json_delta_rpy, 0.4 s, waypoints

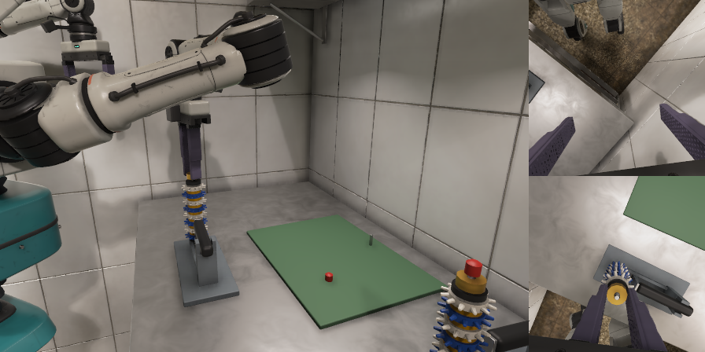R 375 -244 1059, 0 0 -100, -51 -86 0, 29. L 427 107 1200, 0 0 -100, 0 100 0, 128. Base. Camera -247 -697 1272, 88 38 -29, 39 -92 -1

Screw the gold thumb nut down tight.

{"right": {"position": {"x": -0.5, "y": -0.3, "z": -0.1}, "rotation": {"roll": -0.4, "pitch": 0.1, "yaw": -48.8}, "grip": 0.18}, "left": {"position": {"x": -0.2, "y": -0.1, "z": 0.3}}}
